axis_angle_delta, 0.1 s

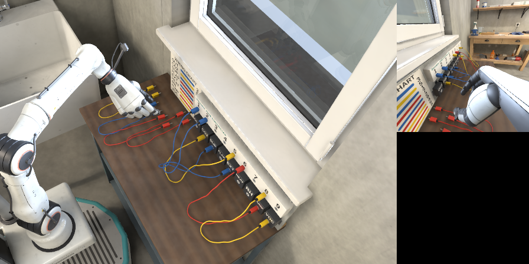R 597 112 184, 58 -7 -81, -10 -99 1, 24, tips 21 35 177, 22 98 178, 9 62 105, -14 57 94, -30 56 85. Base. Camera 226 -631 1248, 35 43 -83, 83 -56 7

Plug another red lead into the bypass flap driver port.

position: 0.7 0.6 -4.6; rotation: 0.11 0.99 0.08 0.7; gripper: 2.4; thumb: 0.0 0.0 0.0; index: 0.0 0.0 0.0; middle: 0.0 0.0 0.0; ring: 0.0 0.0 0.0; little: 0.0 0.0 0.0
base: 0.0 0.0 0.0
